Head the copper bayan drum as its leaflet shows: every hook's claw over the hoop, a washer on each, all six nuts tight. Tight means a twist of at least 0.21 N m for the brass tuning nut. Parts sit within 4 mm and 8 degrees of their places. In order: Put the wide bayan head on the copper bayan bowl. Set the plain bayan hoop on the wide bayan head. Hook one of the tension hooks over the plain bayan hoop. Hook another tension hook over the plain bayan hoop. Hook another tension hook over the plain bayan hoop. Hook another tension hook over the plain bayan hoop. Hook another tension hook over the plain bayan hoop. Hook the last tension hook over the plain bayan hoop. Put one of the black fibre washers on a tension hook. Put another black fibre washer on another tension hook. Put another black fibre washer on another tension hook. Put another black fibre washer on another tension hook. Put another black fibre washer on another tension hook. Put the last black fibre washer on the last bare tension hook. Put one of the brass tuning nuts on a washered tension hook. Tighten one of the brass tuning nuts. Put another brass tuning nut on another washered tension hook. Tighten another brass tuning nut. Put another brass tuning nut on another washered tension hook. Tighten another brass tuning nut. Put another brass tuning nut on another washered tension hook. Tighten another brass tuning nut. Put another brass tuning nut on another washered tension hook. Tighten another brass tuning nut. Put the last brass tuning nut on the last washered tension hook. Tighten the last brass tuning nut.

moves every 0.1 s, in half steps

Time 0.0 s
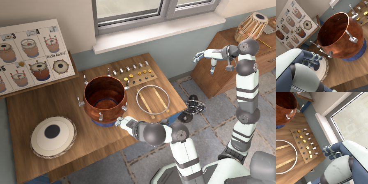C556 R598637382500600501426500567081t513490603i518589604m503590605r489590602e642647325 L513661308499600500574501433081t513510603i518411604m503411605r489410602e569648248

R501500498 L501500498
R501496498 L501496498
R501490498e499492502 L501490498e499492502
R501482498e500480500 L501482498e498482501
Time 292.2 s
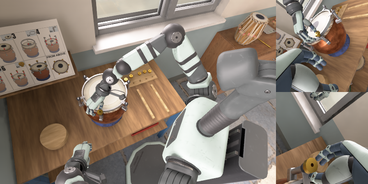C556 R475681334500600500426500433026t508518605i520557605m505558605r492534556e549596377 L474671282502600500509500400043t513488605i520433605m505433605r492466555e506625198

R559496479i500501500e521486511
R526496522t505506499
R475500562t501502500
R446502562
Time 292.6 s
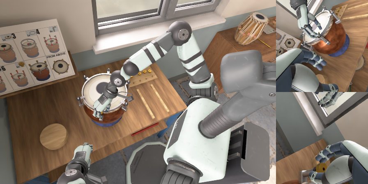C556 R480680335500600500427499432028t513521604i520558605m507565607r492534556e552595381 L475671280502600501509501400043t513488605i520433605m505433605r492466555e506625198

R447504528m498492498
R483502475i499494499
R529498443i500498500
R555496449m500501500
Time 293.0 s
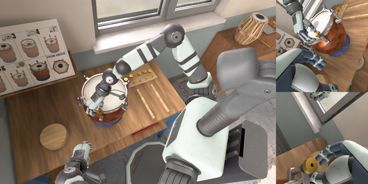C556 R475681334500600500426500433027t508518605i520557605m505557605r492534556e549596378 L473671282502600500509500400043t513488605i520433605m505433605r492466555e506625198

R559496479m500501500
R526496522t505502499i500503500m500504500
R475500562t501496500i500506500m500505500
R448502561500494500500t500495500m500504500
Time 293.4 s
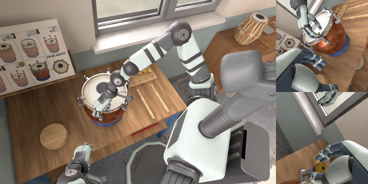C556 R480680335500600500427500432032t513519604i520561606m506565606r492534556e552595380 L474671281502600501509501400043t513488605i520433605m505433605r492466555e506625198

R457502524500484500500
R484500486500474500500
R512496474500466500500
R526494479500464500500
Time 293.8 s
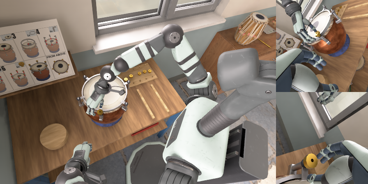C556 R475681336500600500440500420035t513516605i520564605m505564605r492534556e548599380 L474671281502600500509500400043t513488605i520433605m505433605r492466555e506625198

R522498490500464500500
R514500498500472500500
R506500500500486500500
hold
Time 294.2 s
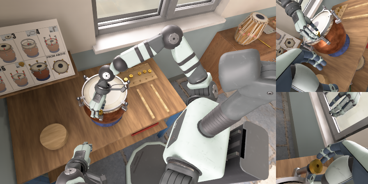C556 R478680335500600500457500410035t513516605i520564605m505564605r492534556e547599379 L474671281502600500509500400043t513488605i520433605m505433605r492466555e506625198

hold
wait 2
Rt500501500i500498500m500498500
hold
R502500501t500503500
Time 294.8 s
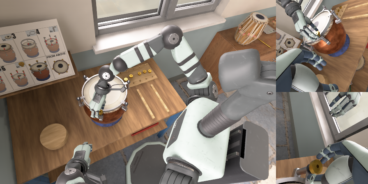C556 R478680335500600500457500410033t513516605i520562605m505562605r492534556e547599379 L474671281502600500509500400043t513488605i520433605m505433605r492466555e506625198

Rt500506500i500496500m500496500
Ri500495500m500495500
Rt500505500i500495500m500495500
Rt500505500i500494500m500495500
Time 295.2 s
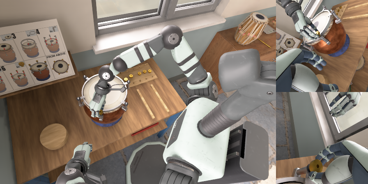C556 R478680335500600500457500410023t513522605i520557606m505557605r492534556e547600379 L474671281502600500509500400043t513488605i520433605m505433605r492466555e506625198

Rt500500499i500494500m500495500
Rt500499500i500499500m500497500
Rt501512497i499494498m500496498r500500499
Rt502524492i498490496m499491495r500500497
Rt504533486i497485494m499487493
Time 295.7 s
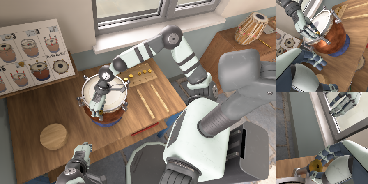C556 R478681335500600500457500410019t512523604i520556605m505554605r492534554e547600379 L474671281502600500509500400043t513488605i520433605m505433605r492466555e506625198

Rt504531487
Ri498484494r500500498
Rr500500498
R504498499500510500500m500488495r500500498
R504498499500522500500
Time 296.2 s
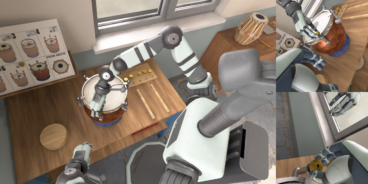C556 R478681335500600500454500411018t512524604i521555605m504554604r492534551e547599379 L474671281502600500509500400043t513488605i520433605m505433605r492466555e506625198

R504498499498528501500r500500498e508496508
R504498499498532501500
R502498501500530500500
R502498501502528501500t508529487i497485495m500487494r500501498
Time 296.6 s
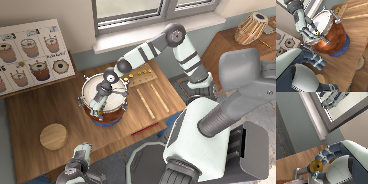C556 R478681335500600500436500423018t508524604i521554605m505554605r492534549e549597380 L474671281502600500509500400043t513488605i520433605m505433605r492466555e506625198

R502498501501526502500
R501498502500522500500
R501498502500518500500t511529487r500501499
R502498501500516500500
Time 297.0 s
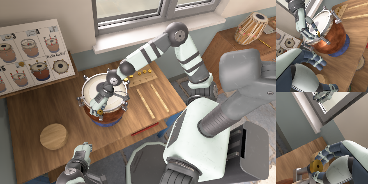C556 R478681335500600500424500435017t508525604i521554605m506555605r492535548e551595379 L474671281502600500509500400043t513488605i520433605m505433605r492466555e506625198

R502498501500512500500
R502498499500508500500t512529487m499486494r499501499
R502498499500508500500
R502498501500506500500
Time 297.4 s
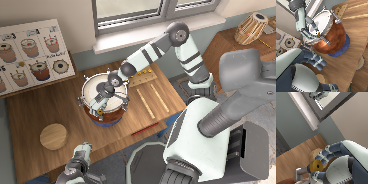C556 R478680335500600500420500440018t509524604i521554605m505554605r491536547e551595378 L474671281502600500509500400043t513488605i520433605m505433605r492466555e506625198

R502498499500506500500
R502498499501508502500t512530487i496484494
R502498499501510502500
R502498499500514500500
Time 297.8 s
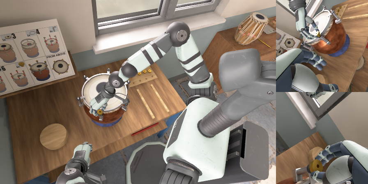C556 R478680335500600500417500445018t509524604i520555605m505554605r491536546e551594378 L474671281502600500509500400043t513488605i520433605m505433605r492466555e506625198

R502498501500512500500t513530486
R502498501500508500500
R502498501500508500500
R502498499500508500500
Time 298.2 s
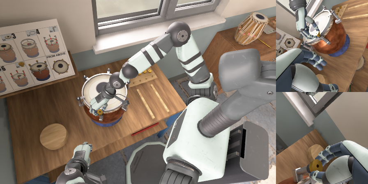C556 R478680335500600500413500451018t511524604i519555605m505554605r491536546e552593376 L474671281502600500509500400043t513488605i520433605m505433605r492466555e506625198

R502498499500506500500
R502498499500506500500
R502498499500506500500
R502498499500506500500
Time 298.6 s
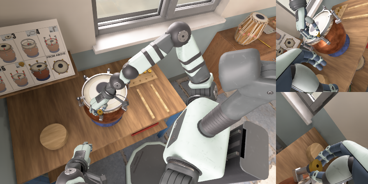C556 R478680335500600500411500454018t511524604i519555605m505553605r491536546e552593376 L474671281502600500509500400043t513488605i520433605m505433605r492466555e506625198

R502498499500508500500
R504498499501508502500
R504498499501506502500
R502498499500506500500
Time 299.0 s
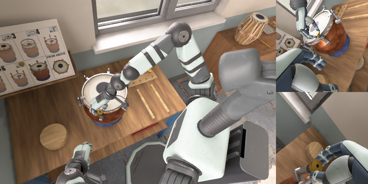C556 R478680335500600500409500458018t511524604i519555605m505553604r491536546e552592375 L474671281502600500509500400043t513488605i520433605m505433605r492466555e506625198

R502498499500510500500t513531486m499488495
R502498499500516500500
R502498499500514500500
R502498499500510500500
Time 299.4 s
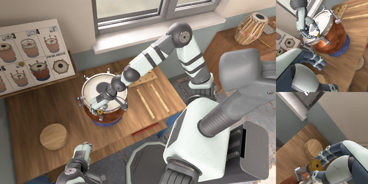C556 R478680335500600500406500465018t512523604i519555605m505553604r491536546e552592373 L474671281502600500509500400043t513488605i520433605m505433605r492466555e506625198

R504498499500508500500
R504500499500506500500
R502498501500498500500
hold
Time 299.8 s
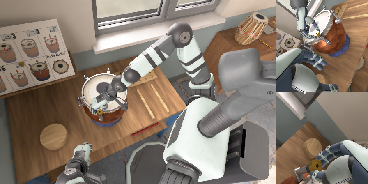C556 R478680335500600500406500466018t512524604i519555605m504553605r491536546e552591373 L474671281502600500509500400043t513488605i520433605m505433605r492466555e506625198

hold
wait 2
Rt508520493i499490497m500494497
Rt501503500i500498500m500499500
Rt500499500i500501500m500501500
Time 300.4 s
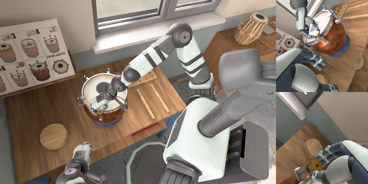C556 R478680335500600500406500466020t511522605i520556606m504554605r491536546e552592373 L474671281502600500509500400043t513488605i520433605m505433605r492466555e506625198

hold
Rt501500500i499501500m500501500
Rt501500500
Rt501497500i500504500m500504500
Rt502492499i500509499m500508500r500499504
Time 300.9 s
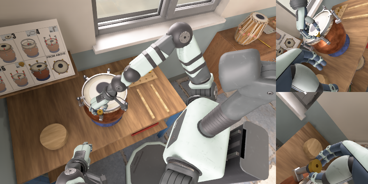C556 R478680335500600500406500466026t511520605i519559606m504556605r491536547e552591373 L474671281502600500509500400043t513488605i520433605m505433605r492466555e506625198

Rt502492499m500508500
Rt501496500i500504500m501505500r500499504
Ri501500500m501502500r500499505
hold
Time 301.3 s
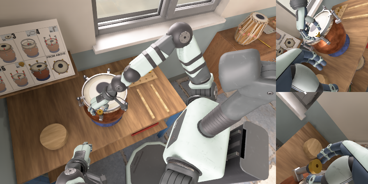C556 R478680335500600500406500466037t513514604i520565605m505563605r491535552e552591373 L474671281502600500509500400043t513488605i520433605m505433605r492466555e506625198

R502500499500494500500t500501500m500501500r501499504
R504500499500480500500i500499500
R504498501500466500500
R504498501498454501500
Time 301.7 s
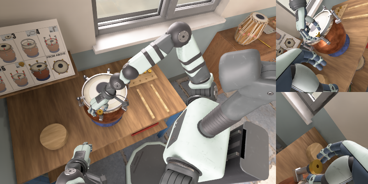C556 R478680335500600501414501450037t513515604i520564605m505564605r492534555e552593376 L474671281502600500509500400043t513488605i520433605m505433605r492466555e506625198

R502500499498446501500
R502498499498446501500
R502498499500450500500
R504498499500456500500
